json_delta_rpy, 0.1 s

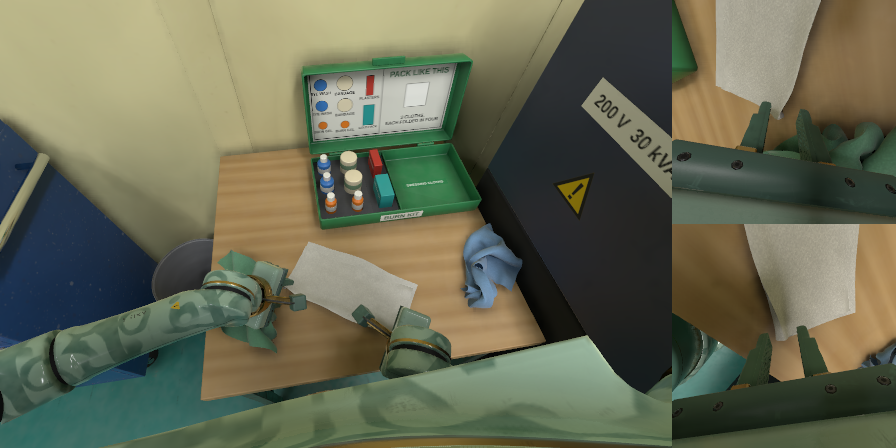R 237 -161 43, 36 -14 -92, 76 -53 37, 30. L 371 46 41, 35 -32 -88, -74 48 -47, 31. Base. Head -11 56. Camera 111 -14 660, 55 -11 -83, -20 -98 0

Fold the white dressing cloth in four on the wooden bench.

{"right": {"position": {"x": -0.7, "y": 0.5, "z": 6.0}}, "left": {"position": {"x": -1.9, "y": 1.1, "z": 6.1}}}
